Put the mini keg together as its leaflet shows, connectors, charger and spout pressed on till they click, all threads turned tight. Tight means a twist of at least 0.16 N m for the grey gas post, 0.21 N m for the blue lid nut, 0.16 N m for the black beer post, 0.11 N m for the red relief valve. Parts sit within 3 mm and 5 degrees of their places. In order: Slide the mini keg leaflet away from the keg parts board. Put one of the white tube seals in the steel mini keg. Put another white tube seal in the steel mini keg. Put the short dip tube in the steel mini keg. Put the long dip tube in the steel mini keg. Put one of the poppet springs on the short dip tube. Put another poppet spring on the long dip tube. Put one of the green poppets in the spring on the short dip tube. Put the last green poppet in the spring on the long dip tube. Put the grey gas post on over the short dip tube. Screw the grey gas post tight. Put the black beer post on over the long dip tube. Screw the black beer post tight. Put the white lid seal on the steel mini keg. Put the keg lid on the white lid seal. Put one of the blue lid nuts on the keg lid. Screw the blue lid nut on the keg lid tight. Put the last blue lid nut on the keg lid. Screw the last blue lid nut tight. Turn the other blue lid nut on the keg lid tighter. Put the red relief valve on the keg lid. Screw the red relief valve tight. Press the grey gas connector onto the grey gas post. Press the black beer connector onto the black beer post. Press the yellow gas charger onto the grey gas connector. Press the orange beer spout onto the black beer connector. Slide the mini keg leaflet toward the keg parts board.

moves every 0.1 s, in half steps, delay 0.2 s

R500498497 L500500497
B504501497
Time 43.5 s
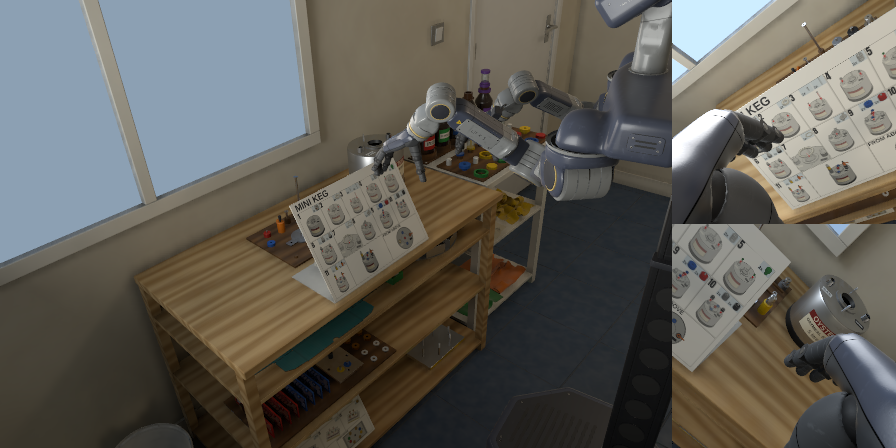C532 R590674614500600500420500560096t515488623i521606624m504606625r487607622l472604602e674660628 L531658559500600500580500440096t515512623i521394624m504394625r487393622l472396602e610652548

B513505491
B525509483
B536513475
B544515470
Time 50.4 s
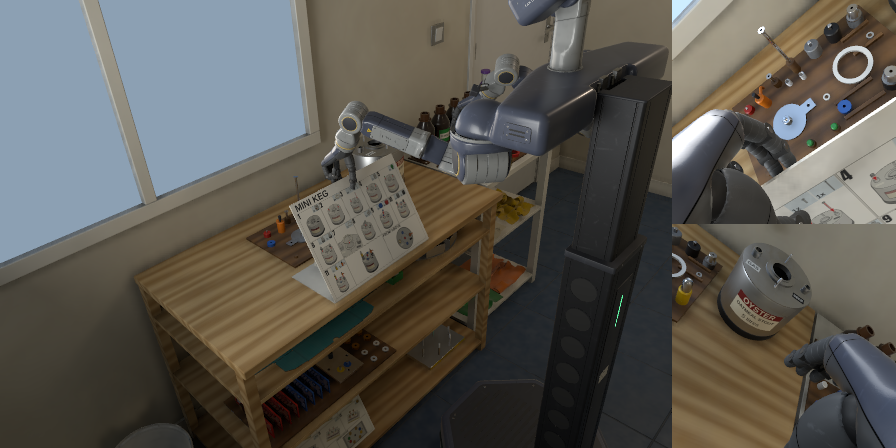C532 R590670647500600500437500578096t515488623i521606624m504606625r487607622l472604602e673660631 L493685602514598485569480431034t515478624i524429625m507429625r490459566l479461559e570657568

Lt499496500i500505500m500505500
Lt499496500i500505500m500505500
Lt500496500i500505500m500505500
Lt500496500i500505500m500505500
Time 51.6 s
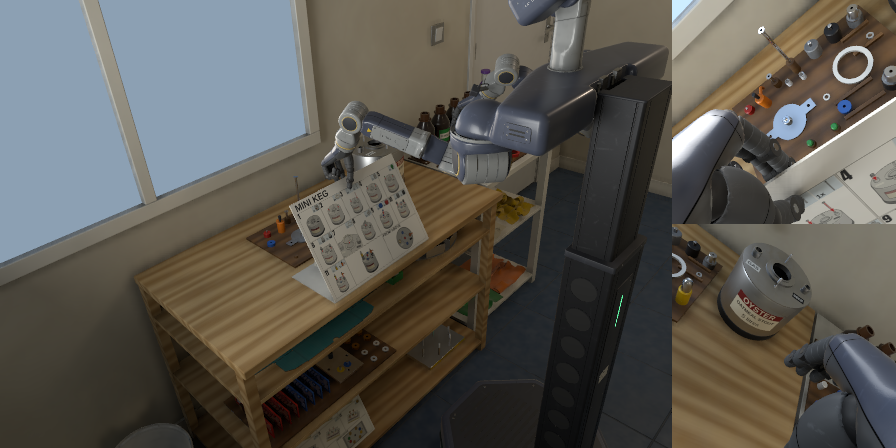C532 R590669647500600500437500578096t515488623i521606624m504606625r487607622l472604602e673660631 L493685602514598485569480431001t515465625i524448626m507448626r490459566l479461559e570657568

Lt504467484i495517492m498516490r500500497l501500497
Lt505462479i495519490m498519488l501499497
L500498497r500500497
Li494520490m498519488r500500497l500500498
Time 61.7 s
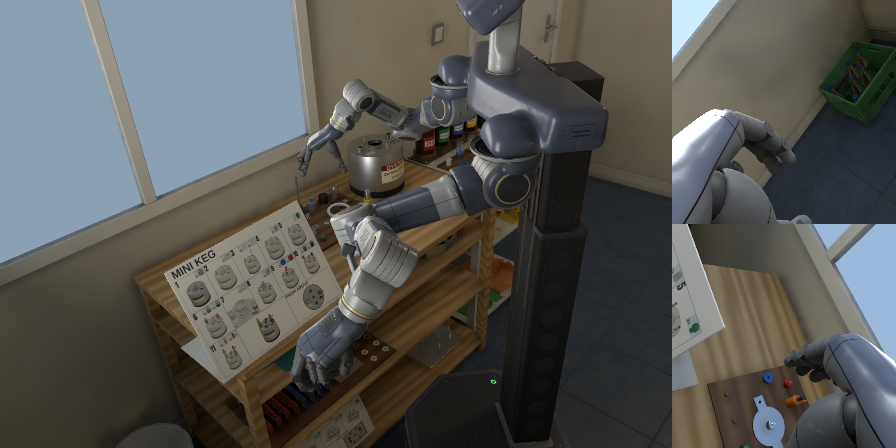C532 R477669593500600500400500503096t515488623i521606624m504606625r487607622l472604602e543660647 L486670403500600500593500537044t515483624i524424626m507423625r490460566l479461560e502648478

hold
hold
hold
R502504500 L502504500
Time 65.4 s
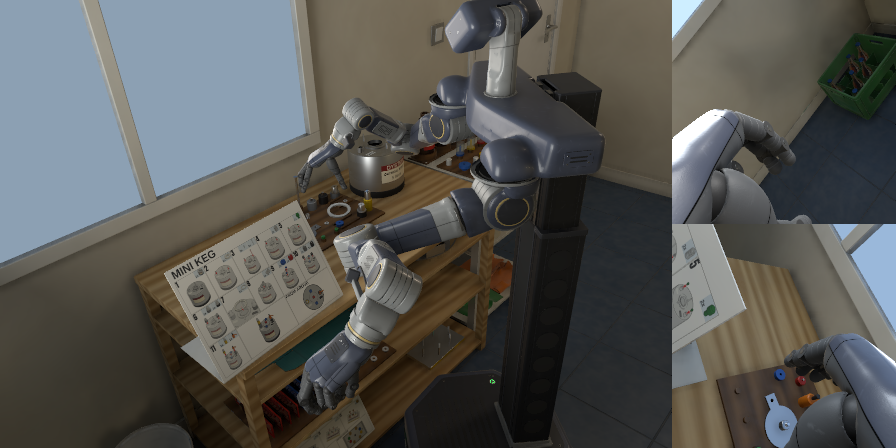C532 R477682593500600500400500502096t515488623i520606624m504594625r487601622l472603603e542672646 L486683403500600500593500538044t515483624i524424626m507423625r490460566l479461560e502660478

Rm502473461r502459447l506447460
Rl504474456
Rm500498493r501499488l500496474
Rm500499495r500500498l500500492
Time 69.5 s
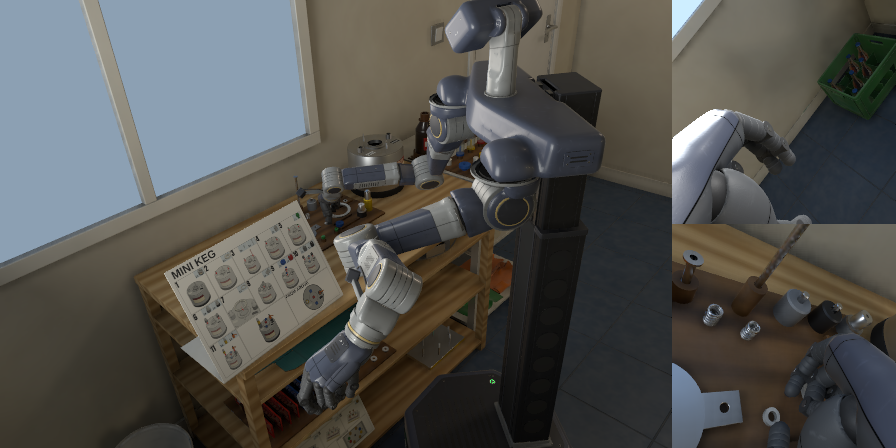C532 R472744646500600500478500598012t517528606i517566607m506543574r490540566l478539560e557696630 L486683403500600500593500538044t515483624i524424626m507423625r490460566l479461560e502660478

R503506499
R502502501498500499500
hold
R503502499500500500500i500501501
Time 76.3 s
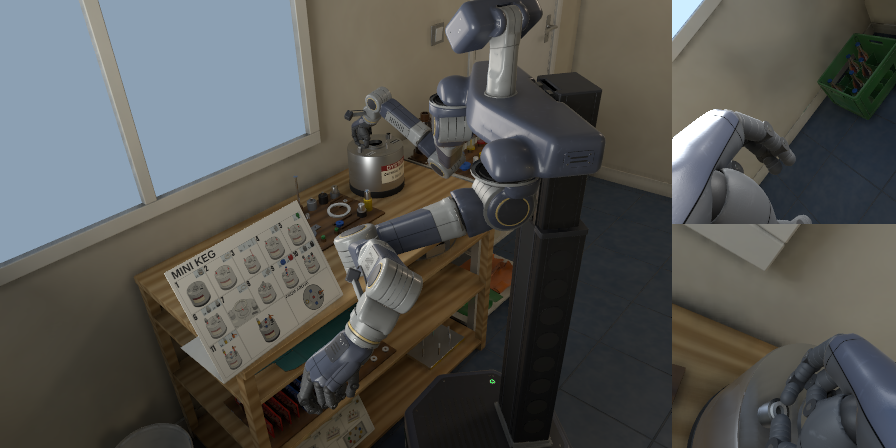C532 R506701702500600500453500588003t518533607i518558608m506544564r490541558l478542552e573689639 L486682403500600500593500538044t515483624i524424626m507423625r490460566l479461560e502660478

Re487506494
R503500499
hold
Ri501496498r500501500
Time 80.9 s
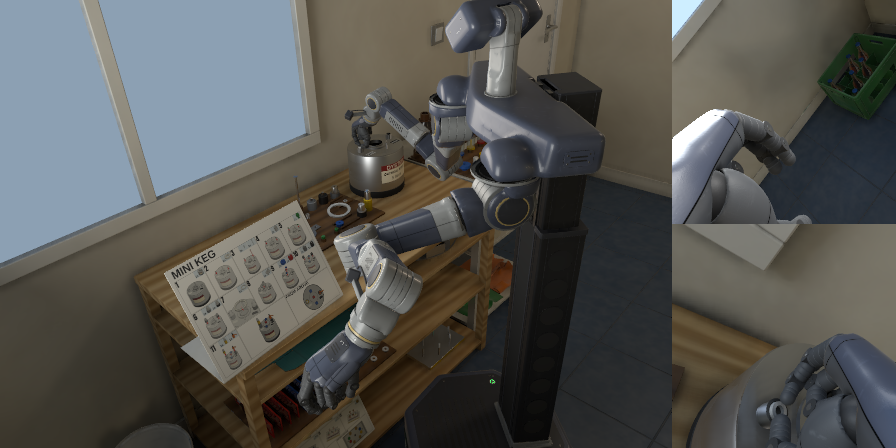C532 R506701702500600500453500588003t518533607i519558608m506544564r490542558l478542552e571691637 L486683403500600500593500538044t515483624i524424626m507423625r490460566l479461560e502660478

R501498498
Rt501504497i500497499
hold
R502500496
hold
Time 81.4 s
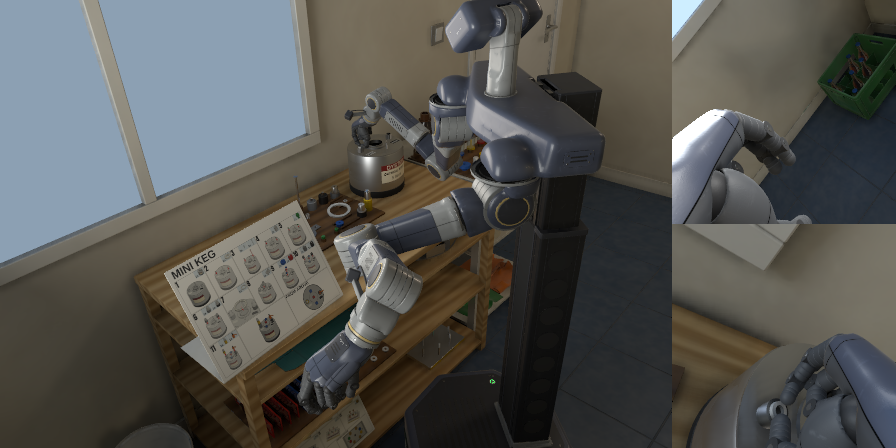C532 R506701702500600500453500588003t518534606i518558608m506544564r490542558l478542552e571691638 L486682403500600500593500538044t515483624i524424626m507423625r490460566l479461560e502660478

R503502499
hold
hold
Rt500502499i501498499
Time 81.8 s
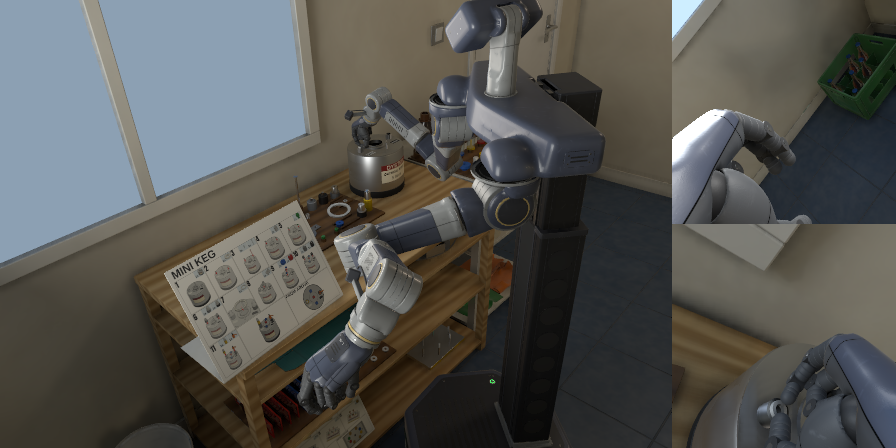C532 R506701702500600500453500588003t519534606i518558608m506544564r490542558l478542552e571691637 L486683403500600500593500538044t515483624i524424626m507423625r490460566l479461560e502660478

Rt499500500i500499500
Rt500498500i500502500
Rt500497500i499503500
Rt500495500i499505500
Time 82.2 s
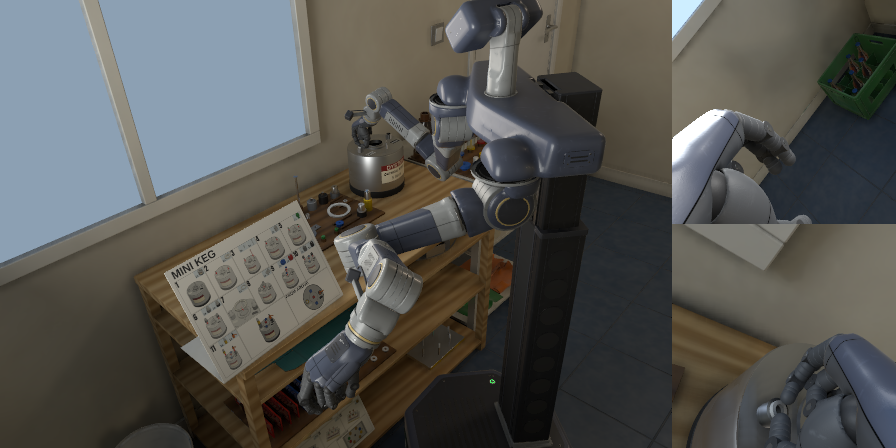C532 R506701702500600500453500588004t518533606i519558608m506544564r490542558l478542552e571691637 L486683403500600500593500538044t515483624i524424626m507423625r490460566l479461560e502660478

Rt500494500i499509500m500500502r500500502l500500501
Rt500497500i499509500m500499506r500500503l500498504
Rt499499500i499505500m500499507r500500504l500499503
Ri500501500m500500506r499500503l501498505
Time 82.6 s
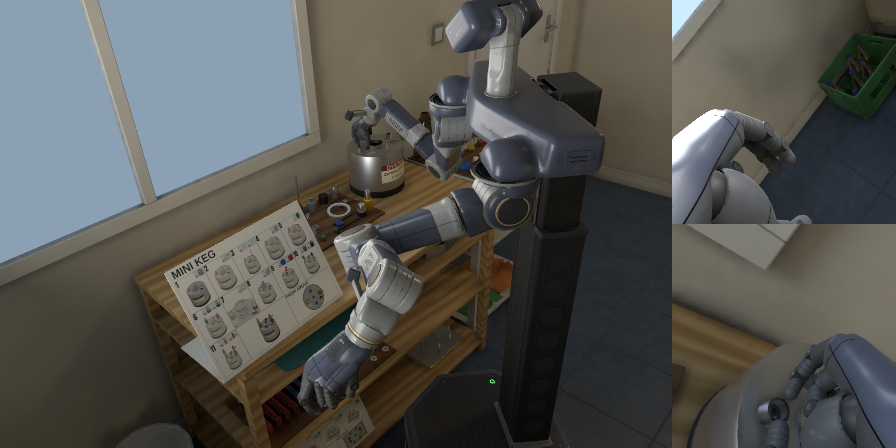C532 R506701702500600500453500588014t518527606i517568607m506543568r490542560l478540555e571691637 L486682403500600500593500538044t515483624i524424626m507423625r490460566l479461560e502660478

Ri500499500m500500504l501499504
R501488498500502500500r500500502l501499503
R500474496500504500500i500499500m500500502r500500502
R497470492500512500500l500500501
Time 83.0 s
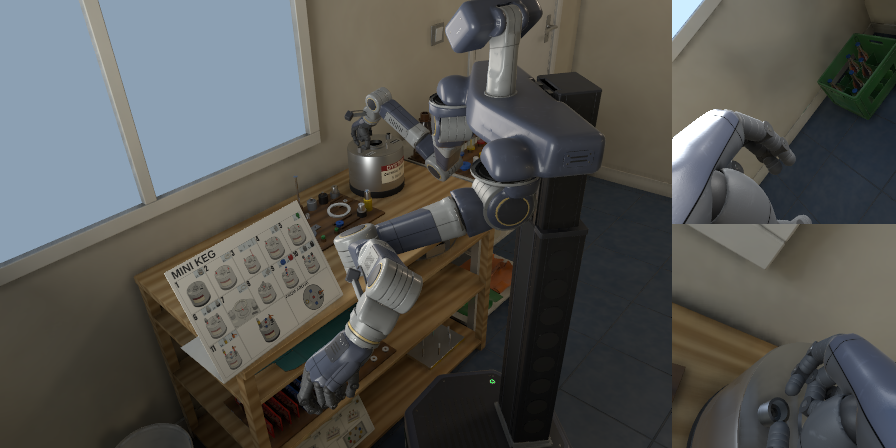C532 R506700702500600500454500589013t517527606i517567607m506543573r490542563l479539559e571690638 L486682403500600500593500538044t515483624i524424626m507423625r490460566l479461560e502660478

R492478488500524500500r500499501
R487486485500532500500r500499501
R486488483500534500500
R488488483500534500500r500499501
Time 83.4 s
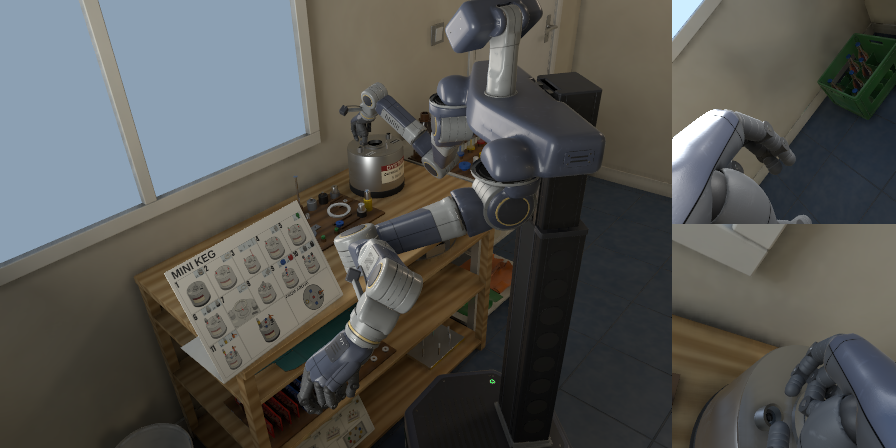C532 R504696699500600500471500596013t517528606i517567607m506543574r490541565l478539559e567689639 L486682403500600500593500538044t515483624i524424626m507423625r490460566l479461560e502660478

R488488483500536500500
R488488483500536500500
R488488483501534498500e469484510
R488488483501534498500e468482512
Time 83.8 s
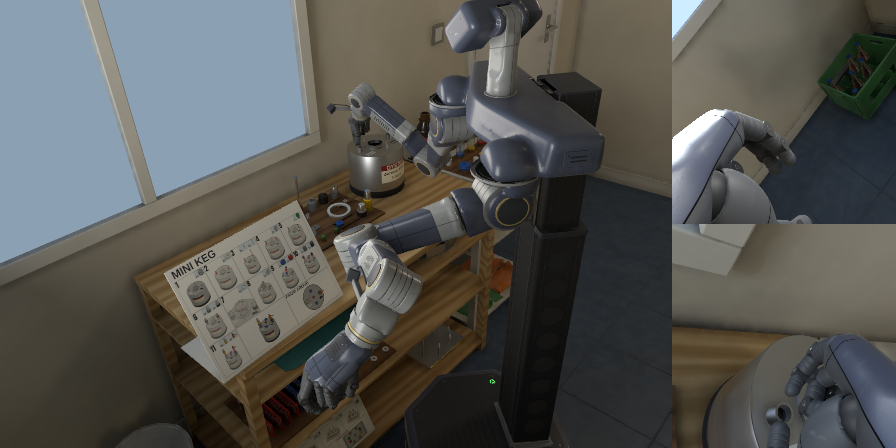C532 R501694696500600500495500600013t517528606i517567607m506543574r490540566l478539560e560687640 L486682403500600500593500538044t515483624i524424626m507423625r490460566l479461560e502660478

R486488483500534500500
R486488483500534500500
R488488483500534500500
R489488486500530500500
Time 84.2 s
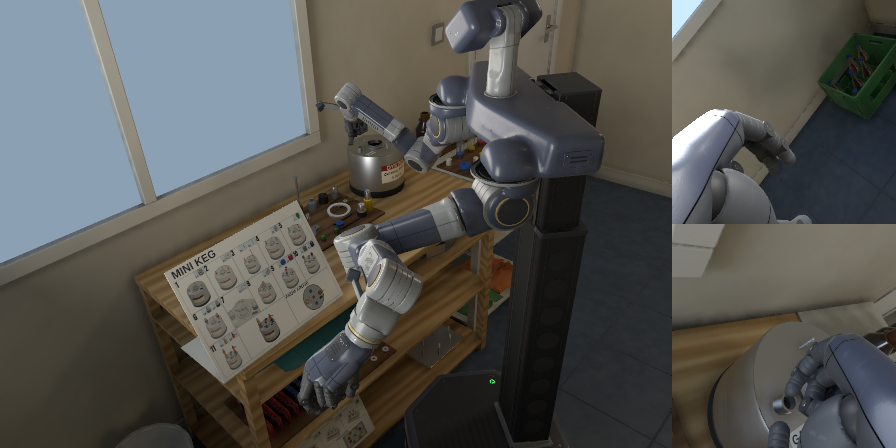C532 R498691693500600500521500598013t517528606i517567607m506543574r490540566l478539560e553684642 L486682403500600500593500538044t515483624i524424626m507423625r490460566l479461560e502660478

R492492490500524500500e465492495
R490488493501518503500e451504477
R490486493501514503500e424520445
R496496489499518497500e412522429
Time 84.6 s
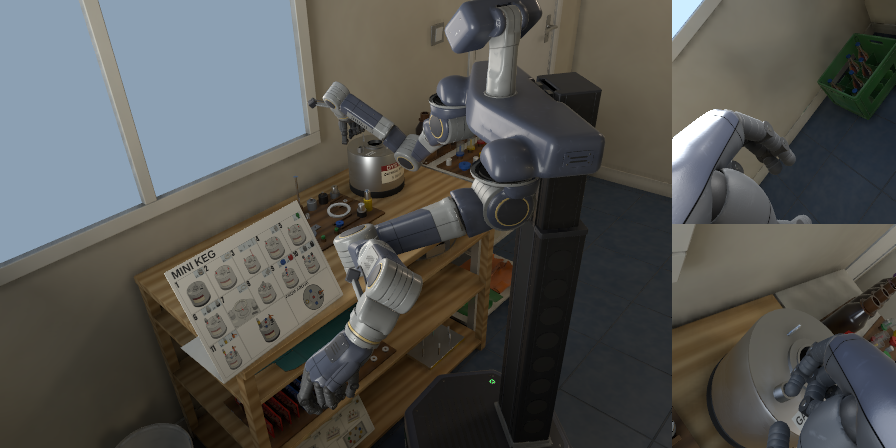C532 R495689691499600501539500592013t517528606i517567607m506543574r490540566l478539560e544683640 L486682403500600500593500538044t515483624i524424626m507423625r490460566l479461560e502660478

R497500483497526497500e422506440
R492494483499532497500e426490446
R490492484501534498500e427480449
R488500483501534498500e438478454
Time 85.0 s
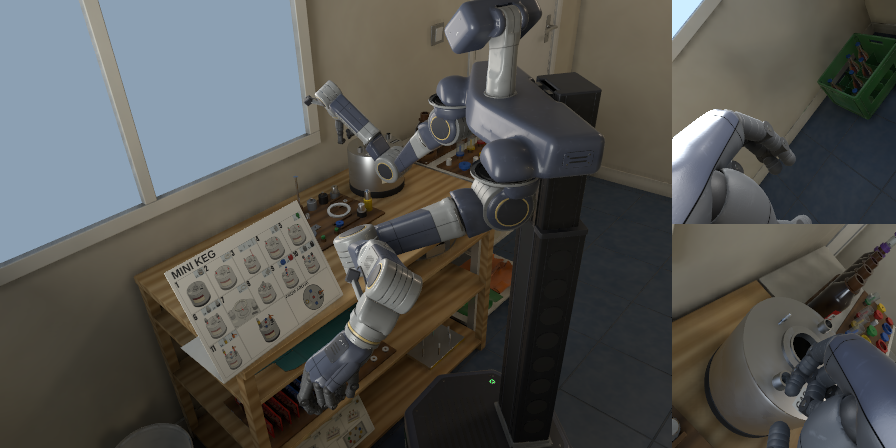C532 R493688688500600499556501583013t517528606i517567607m506543574r490540566l478539560e527684627 L486683403500600500593500538044t515483624i524424626m507423625r490460566l479461560e502660478

R488514483501536498500e453480463
R488536483500534500500e466488464
R489566486502528501500e475500458
R492590490503522499500e489512462
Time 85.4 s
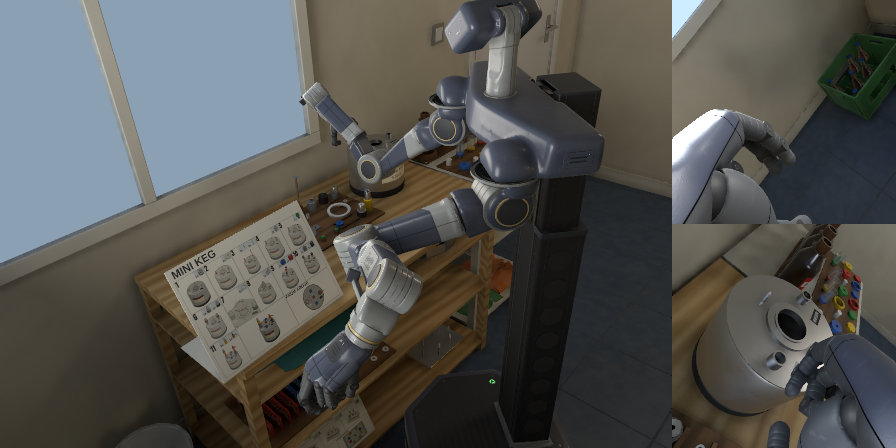C532 R490692685500600499575501566013t517528606i517567607m506543574r490540566l478539560e516680618 L486683403500600500593500538044t515483624i524424626m507423625r490460566l479461560e502660478

R497602492501514498500e505522474
R500604496500508500500
R503604499
R503602499
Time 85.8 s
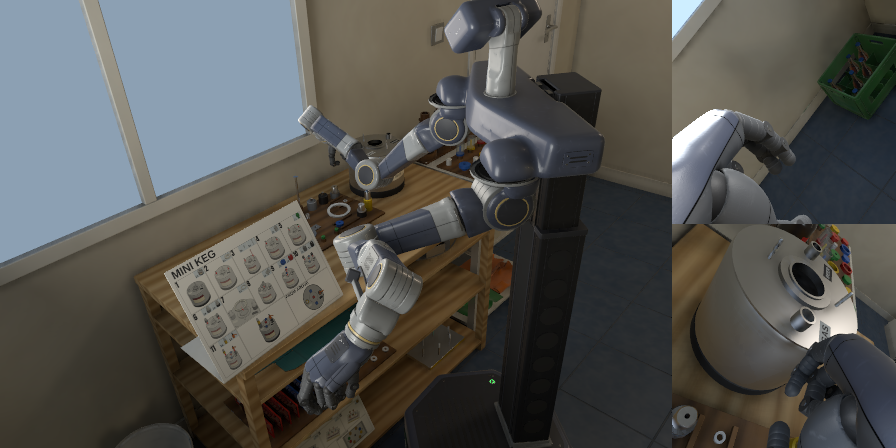C532 R489713683501600500583499556013t517528606i517567607m506543574r490540566l478539560e516685611 L486683403500600500593500538044t515483624i524424626m507423625r490460566l479461560e502660478

R503594499
R503580499
R503556499
R501534498
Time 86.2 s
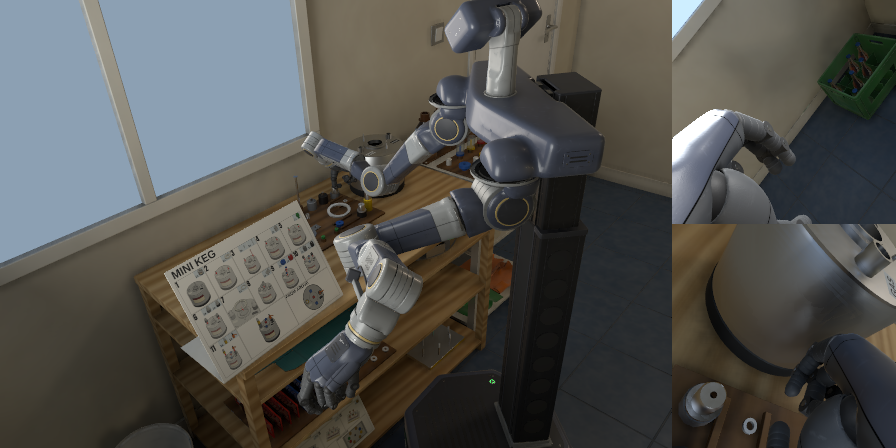C532 R489736683501600500583499556013t517528606i517567607m506543574r490540566l478539560e520689610 L486683403500600500593500538044t515483624i524424626m507423625r490460566l479461560e502660478

R501518498
R503508499
hold
hold
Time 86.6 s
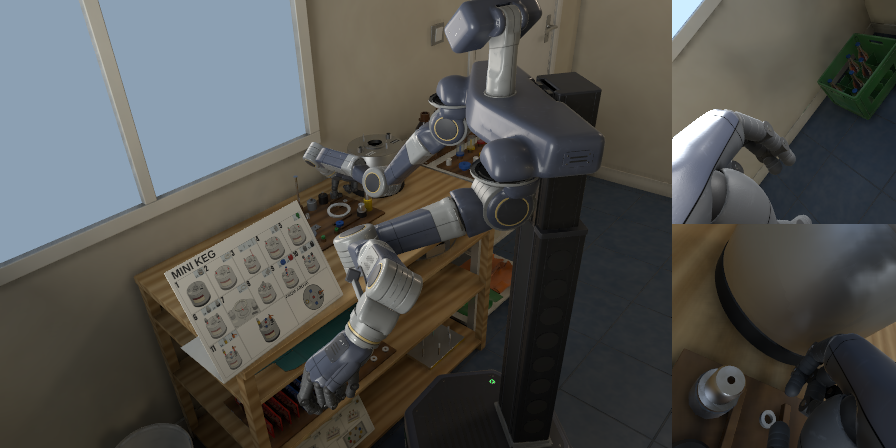C532 R489740683500600500583500556013t517528606i517567607m506543574r490540566l478539560e520689610 L486683403500600500593500538044t515483624i524424626m507423625r490460566l479461560e502660478

R501500498500504500500
R500504496500510500500
R502514496500512500500
R501524498500510500500
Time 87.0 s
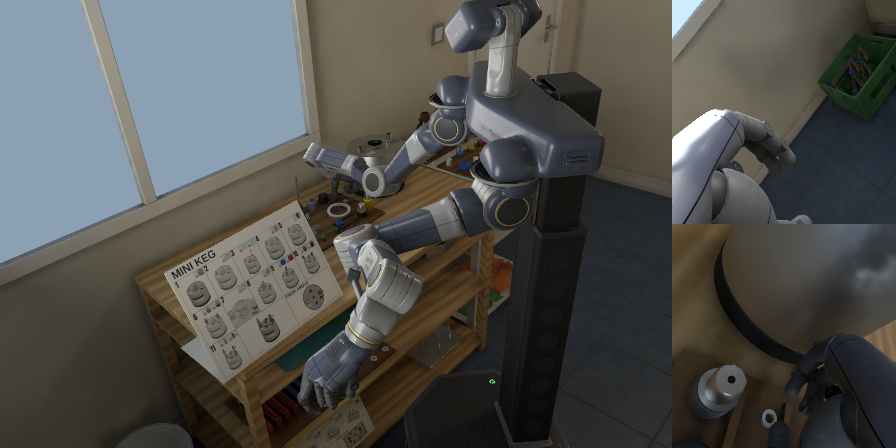C532 R489740683500600500585500553013t517528606i517567607m506543574r490540566l478539560e520688611 L486683403500600500593500538044t515483624i524424626m507423625r490460566l479461560e502660478

R501524498
R503518499
R503510499
R503506499
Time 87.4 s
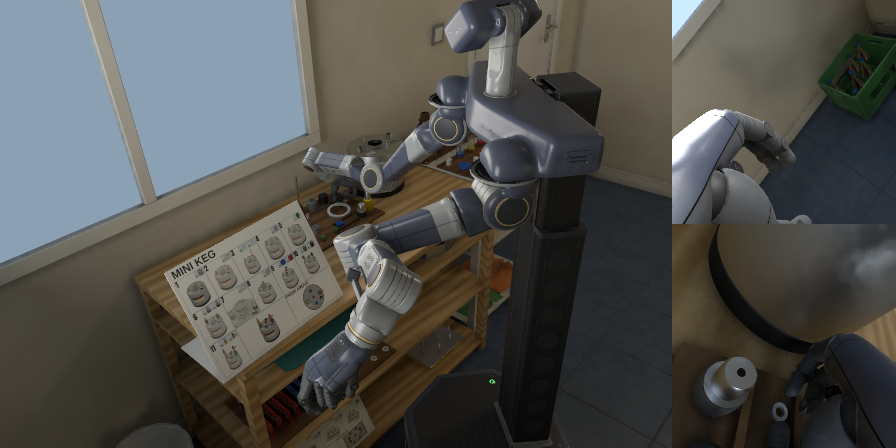C532 R489746683501600500587499549013t517528606i517567607m506543574r490540566l478539560e519687612 L486683403500600500593500538044t515483624i524424626m507423625r490460566l479461560e502660478

hold
Ri500500501
hold
Rt500500501
hold
R501498498
R501496498i500500501
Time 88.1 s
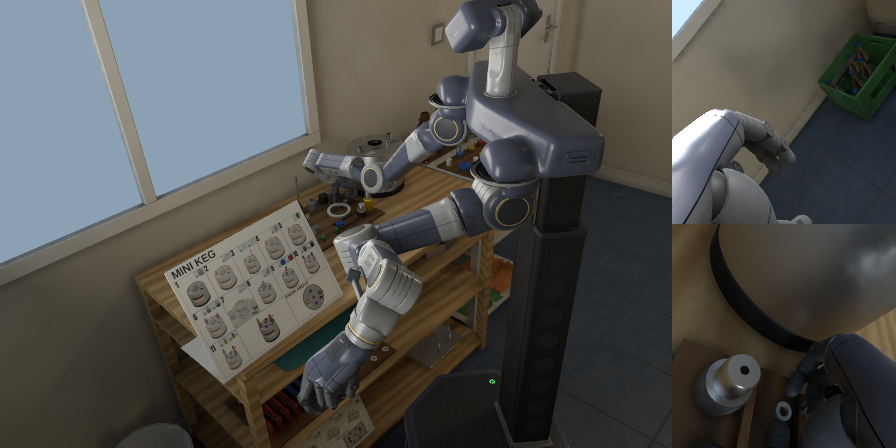C532 R489746683501600500587499549013t517528606i517567607m506543574r490540566l478539560e519687613 L486683403500600500593500538044t515483624i524424626m507423625r490460566l479461560e502660478

hold
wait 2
Rt500505500i500494500
hold
Ri501494500
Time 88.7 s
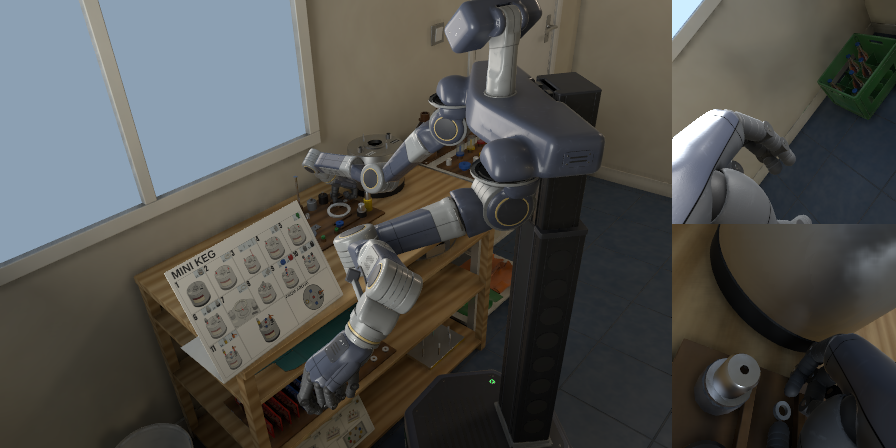C532 R489746682501600500587499549013t517528607i517567608m506543574r490540566l478539560e519687612 L486683403500600500593500538044t515483624i524424626m507423625r490460566l479461560e502660478

Ri501494500
Ri501494500
Rt500502499i500494499
Rt500500499i500499499
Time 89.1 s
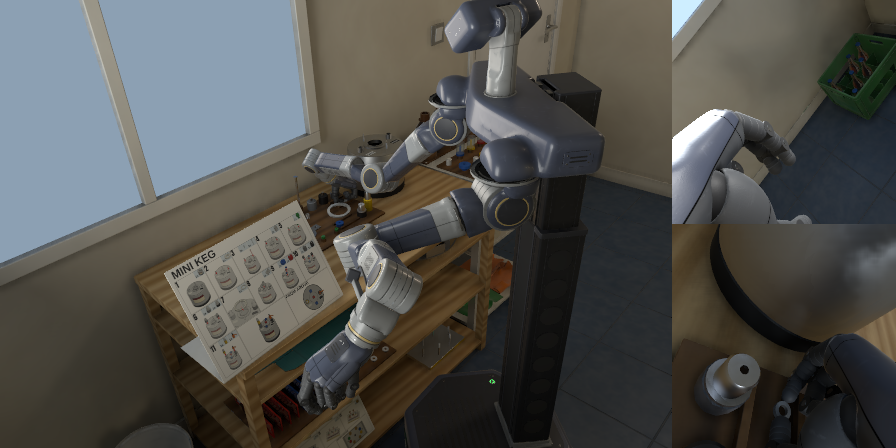C532 R489746682501600500587499549004t517532607i518559608m506543574r490540566l478539560e519687612 L486683403500600500593500538044t515483624i524424626m507423625r490460566l479461560e502660478

Rt501503498i501497498m500500497r500500498l501500498
Rt501503498r500500497
Rt501504498i501496498m500500497l501500497
Ri500495498m500500497r500500497
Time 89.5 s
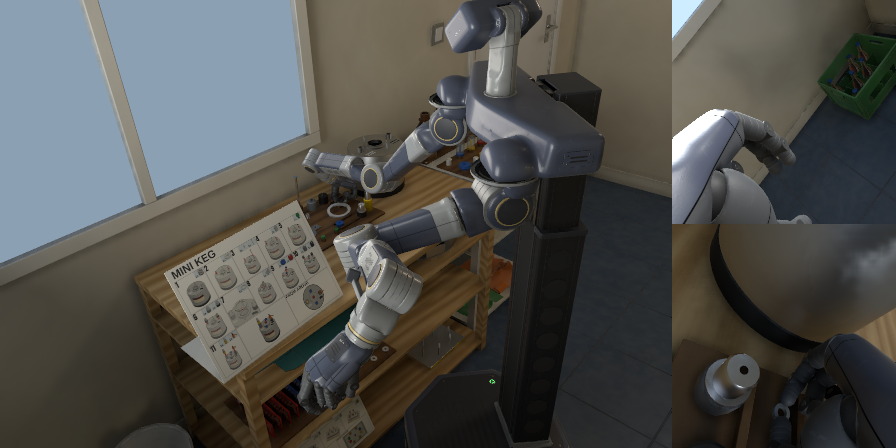C532 R489746682501600500587499549003t518533607i519557608m506543572r490540564l479539558e519687612 L486683403500600500593500538044t515483624i524424626m507423625r490460566l479461560e502660478

Rm500500497r500500497l501500497
Rm500500497
R503492499m500500497r500500497l500500498
R503478499
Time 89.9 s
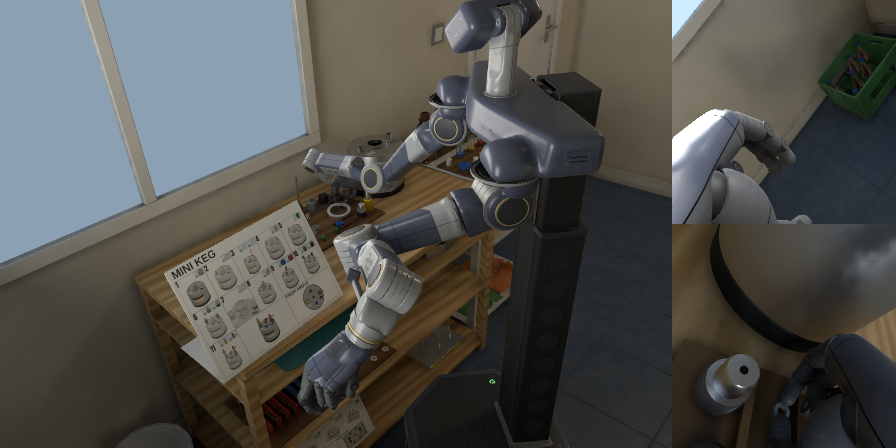C532 R489746682501600500587499549003t518533607i518558608m506543569r490540561l479539555e519687612 L486683403500600500593500538044t515483624i524424626m507423625r490460566l479461560e502660478

R502452501t500503498m500500497r500501498l500501499
R502426501
R503408499
R504398500500498500500i501495497m500501499r500501499l500501499
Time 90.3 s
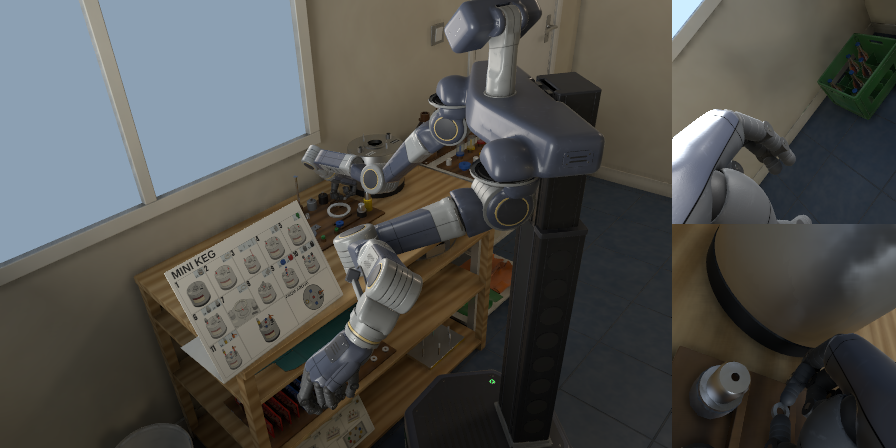C532 R489738683500600500587500549003t518533607i518558609m506544565r490541559l479540553e519687611 L486683403500600500593500538044t515483624i524424626m507423625r490460566l479461560e502660478

R510394507500494500500
R517396515500490500500
R526402525500484500500
R537410535500474500500
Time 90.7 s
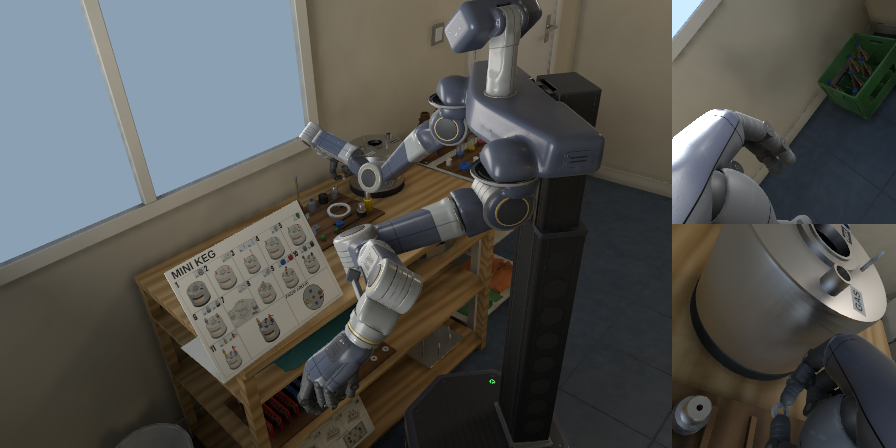C532 R490716684500600500586500552003t518533607i518558609m506544564r490542558l479541553e517685613 L486683403500600500593500538044t515483624i524424626m507423625r490460566l479461560e502660478

R547426541500470500500
R550446545500466500500
R549464547500464500500
R551476548501466498500
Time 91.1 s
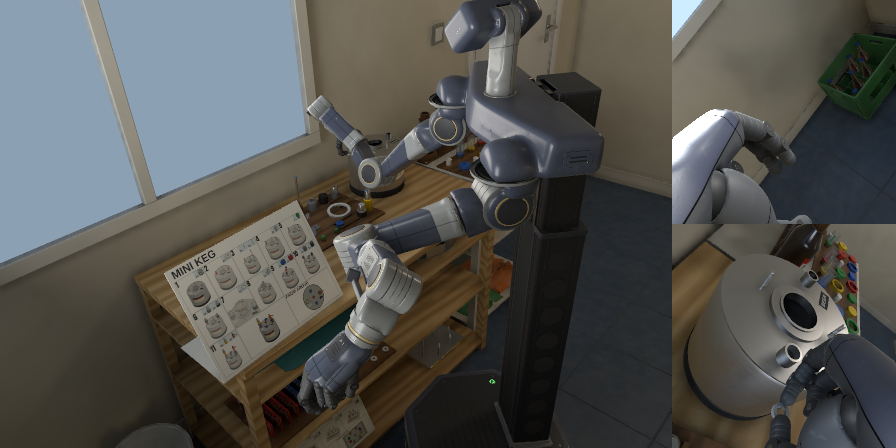C532 R499697693500600500571500570003t518533607i518558609m506544564r490542558l479541552e519684618 L486683403500600500593500538044t515483624i524424626m507423625r490460566l479461560e502660478

R551480548501466498500
R551480548500464500500
R551480548500464500500
R552482546500466500500
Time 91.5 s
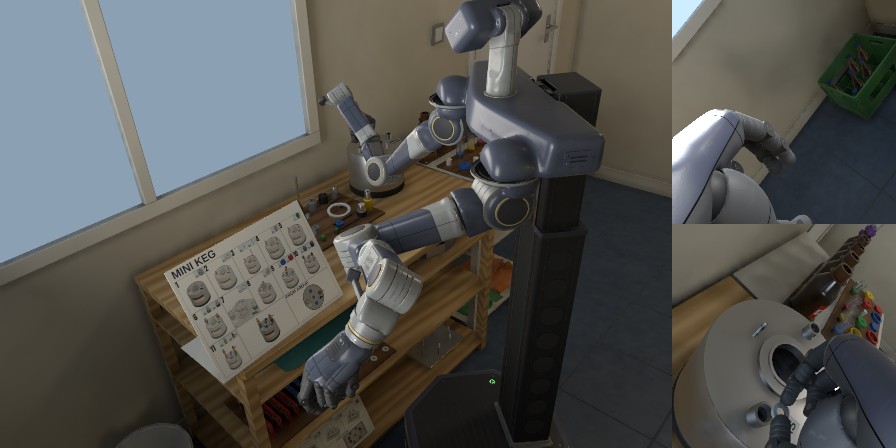C532 R510692704500600500550500587003t518533607i518558609m506544564r490542558l479541552e525685623 L486682403500600500593500538044t515483624i524424626m507423625r490460566l479461560e502660478

R552480546502466501500
R549480547502464501500
R549480547500464500500
R552480546500466500500
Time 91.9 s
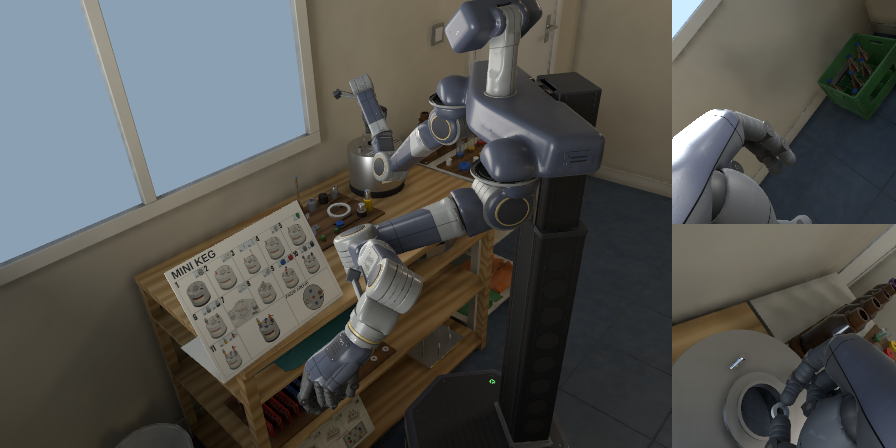C532 R519689713500600500529500596003t518533607i518558609m506544564r490542558l479541552e530684629 L486682403500600500593500538044t515483624i524424626m507423625r490460566l479461560e502660478

R552492546502466501500
R548512544501466503500
R538530533499474502500
R521544516500486500500
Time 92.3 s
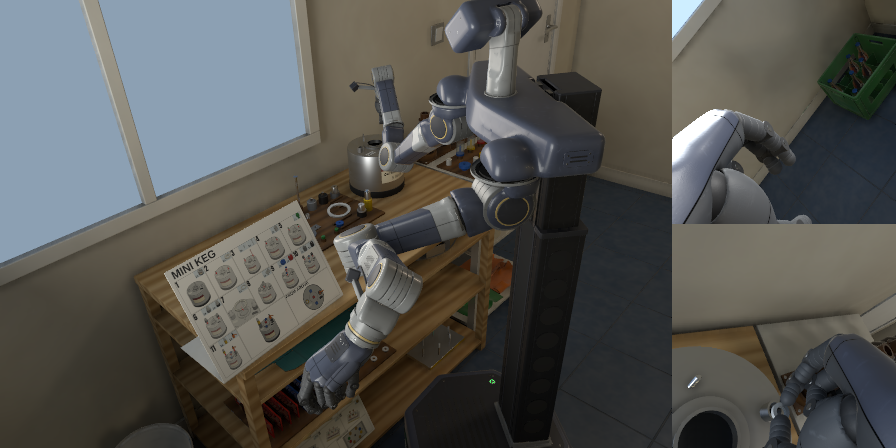C532 R530687724500600500503500600003t518533607i518558609m506544564r490542558l479541552e536681637 L486682403500600500593500538044t515483624i524424626m507423625r490460566l479461560e502660478

R507544503
R503528499
R501514498
R502508496502500501500
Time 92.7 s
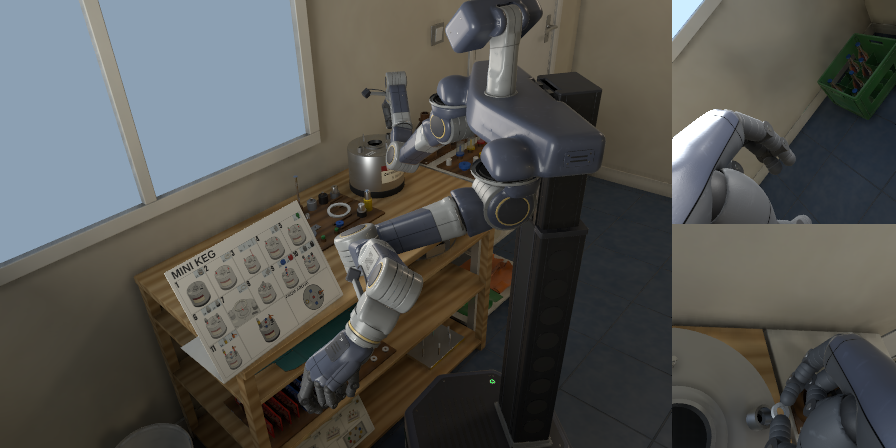C532 R533696728500600499493501600003t518533607i518558609m506544564r490542558l479541552e539684636 L486682403500600500593500538044t515483624i524424626m507423625r490460566l479461560e502660478

R503504497
R503500499
hold
hold
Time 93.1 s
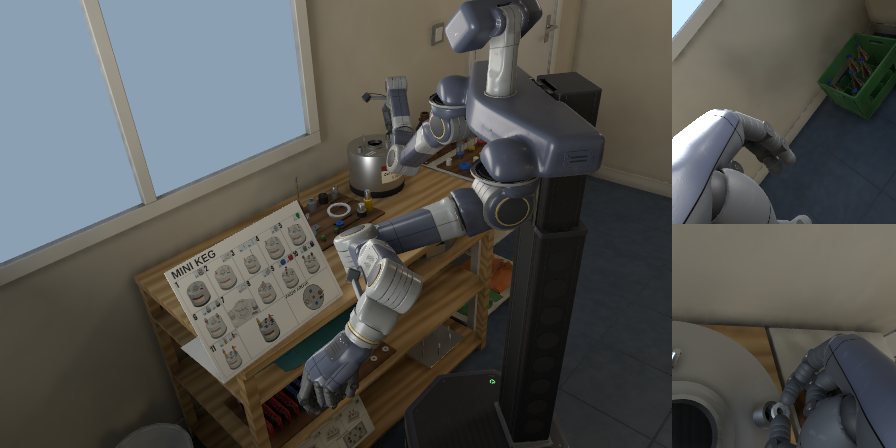C532 R533698728500600500493500600003t518533607i518558609m506544564r490542558l479541552e539685635 L486682403500600500593500538044t515483624i524424626m507423625r490460566l479461560e502660478

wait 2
R503506499
R502514501t499503498i501494497r499501500
R502514501
R503508499
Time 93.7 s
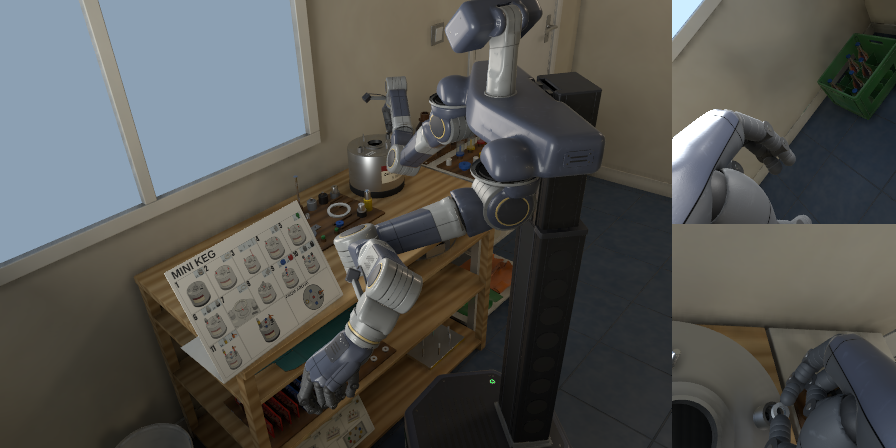C532 R533699728500600500493500600003t518533607i518558609m506544564r490542558l479541552e539686635 L486682403500600500593500538044t515483624i524424626m507423625r490460566l479461560e502660478

R503506499
R503504499
hold
hold
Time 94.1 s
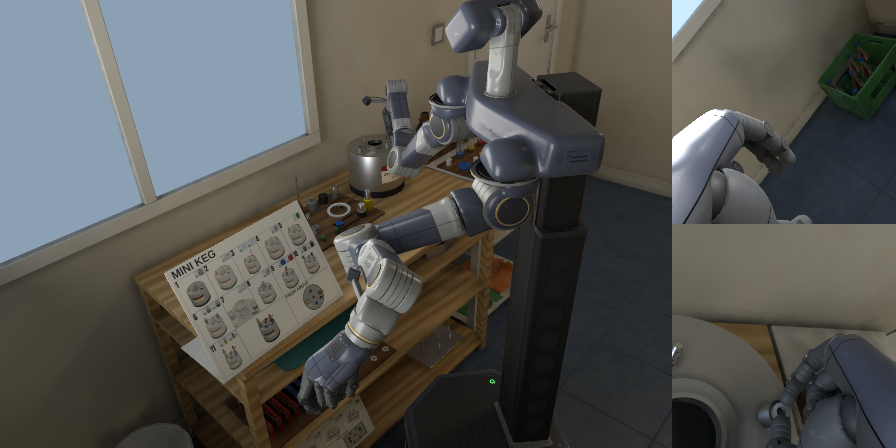C532 R533701728500600500493500600003t517533607i518557608m506544564r490542558l478541552e540686634 L486682403500600500593500538044t515483624i524424626m507423625r490460566l479461560e502660478

R501500498
hold
hold
R499498497
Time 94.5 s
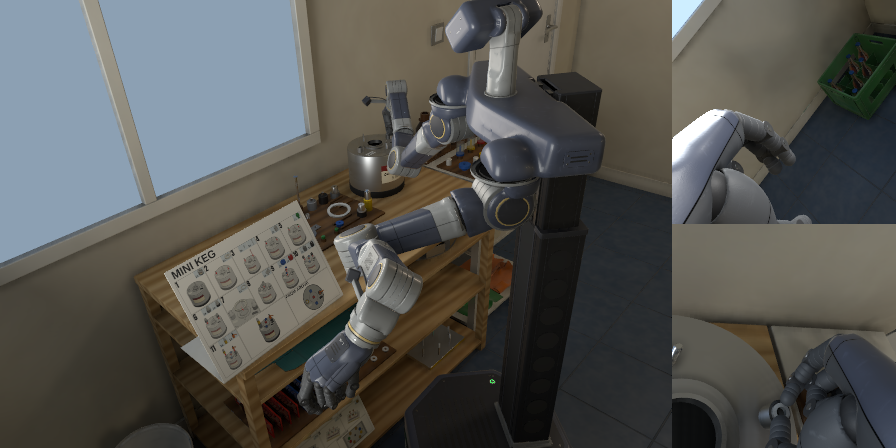C532 R533701728500600500493500600003t517533607i518557608m506544564r490542558l478541552e540686634 L486682403500600500593500538044t515483624i524424626m507423625r490460566l479461560e502660478

R499500497
hold
hold
hold
R503498499
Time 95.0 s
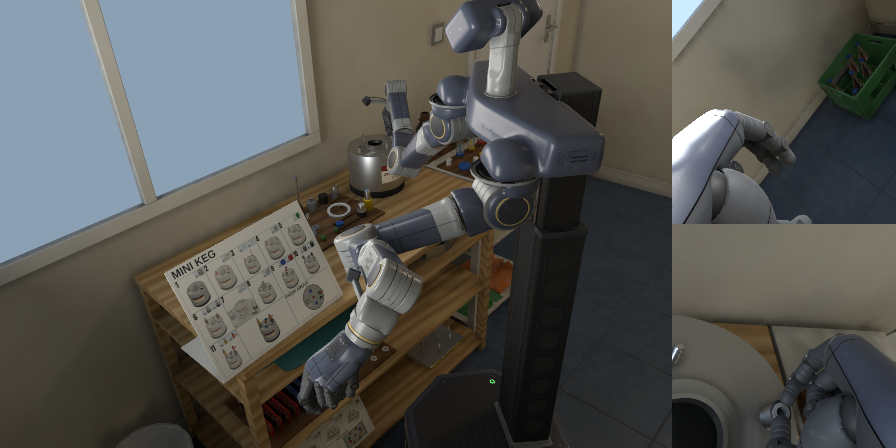C532 R533701728500600500493500600003t517533607i518557608m506544564r490542558l478541552e540686634 L486682403500600500593500538044t515483624i524424626m507423625r490460566l479461560e502660478

hold
hold
R503500499
hold
hold
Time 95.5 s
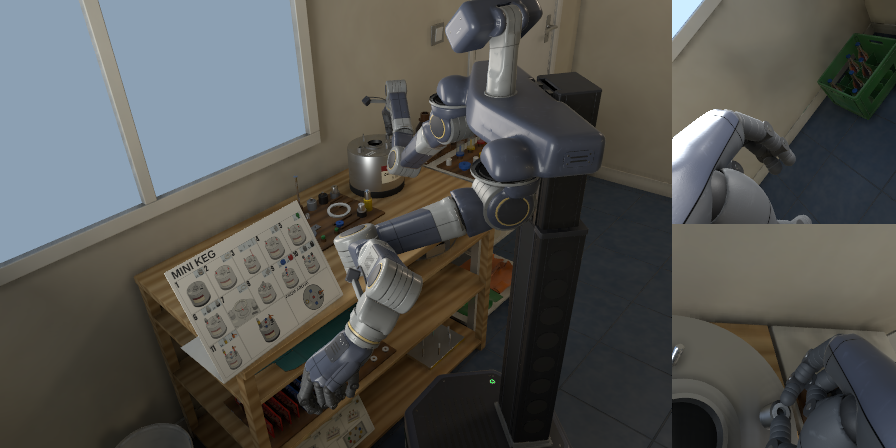C532 R533701728500600500493500600003t517533607i518557608m506544564r490542558l478541552e540686634 L486682403500600500593500538044t515483624i524424626m507423625r490460566l479461560e502660478

R503502499t500502499i501497499
Rt500500499i500499500
Rt500498500i500502500
Rt500497500i499503500
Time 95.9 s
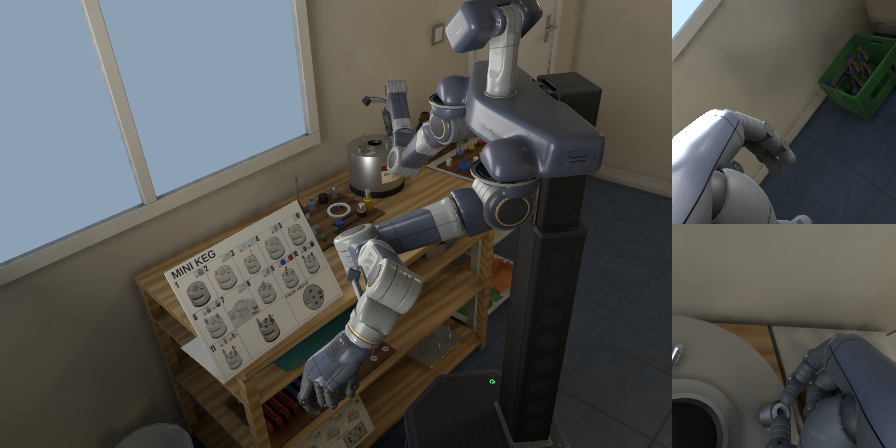C532 R533701728500600500493500600004t517533607i519557608m506544564r490542558l478541552e540686634 L486683403500600500593500538044t515483624i524424626m507423625r490460566l479461560e502660478

Rt500496500i499505500
Rt500495500i499508500m500499503r500500502l500500502
Rt500496500i499508500m500499506l500500503
Ri500504500m500500506r501497504l500499503
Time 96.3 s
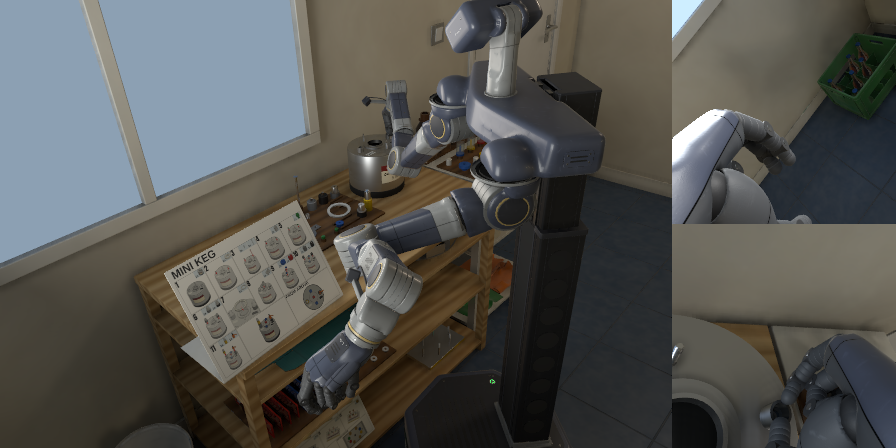C532 R533701728500600500493500600010t517529606i518562608m506544565r490542558l478541553e540686634 L486683403500600500593500538044t515483624i524424626m507423625r490460566l479461560e502660478

Rt500502500i500500501m500500506r500498504l500500503
Ri500498500m500500504r500500503l500500502
R501488498m500500503r500501503
R501474498r500500502l500500501
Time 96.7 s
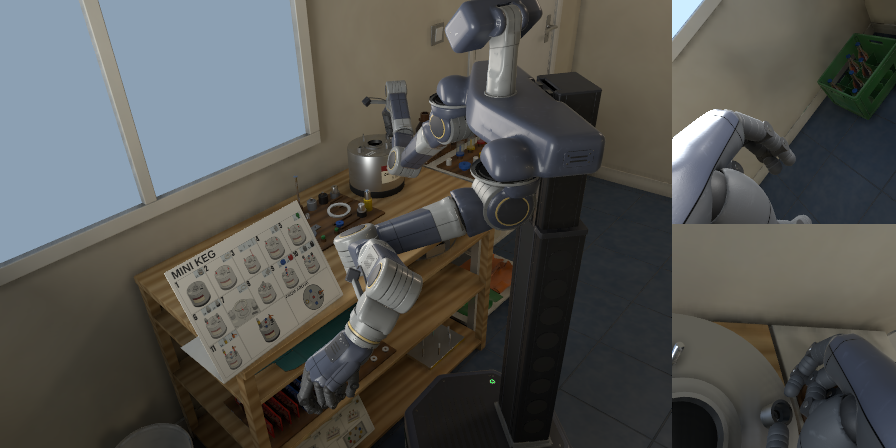C532 R533701728500600500493500600012t517528607i518566608m506544572r490540562l478540556e540686634 L486682403500600500593500538044t515483624i524424626m507423625r490460566l479461560e502660478

R503468499r500500502
R503470497r500500501l501500501
R503478497r500500501
R503488499
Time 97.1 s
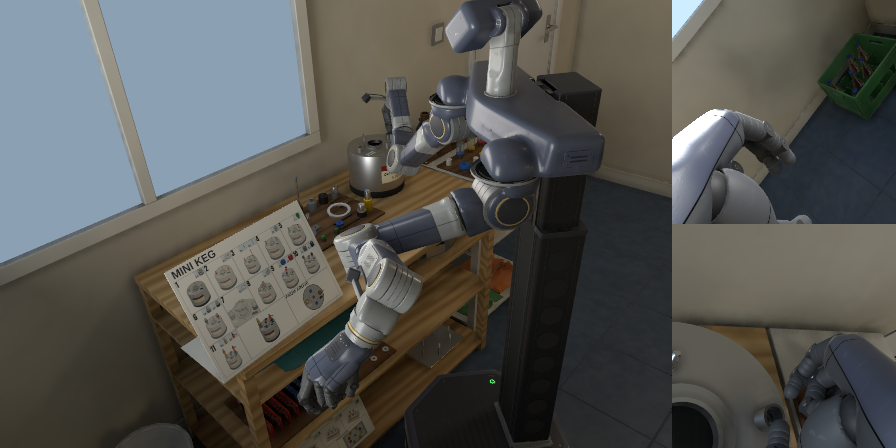C532 R533696728500600500493500600010t517529606i518565608m506544574r490541565l478540558e539684636 L486682403500600500593500538044t515483624i524424626m507423625r490460566l479461560e502660478

Rl500499501
hold
hold
Rt500499501i499501502
